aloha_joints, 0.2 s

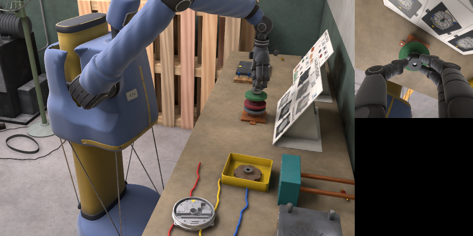R joints 138 -2 -113 93 -62 47 -121, 652 220 167, 0 0 -100, 61 -79 0, 24, tips 0 -24 175, 15 22 177, -15 24 177. Torso joints 454. Base. Camera 1079 -1312 820, -42 78 -47, 88 48 -1
[2.411, -0.037, -1.971, 1.622, -1.089, 0.815, -2.107, 0.16, 0.000, -0.024, 0.175, 0.015, 0.022, 0.177, -0.015, 0.024, 0.177, 0.454, 0.000, 0.000, 0.000]

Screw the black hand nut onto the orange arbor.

[2.408, -0.039, -1.973, 1.615, -1.087, 0.817, -2.112, 0.06, 0.000, -0.008, 0.170, 0.015, 0.011, 0.174, -0.015, 0.009, 0.173, 0.454, 0.000, 0.000, 0.000]
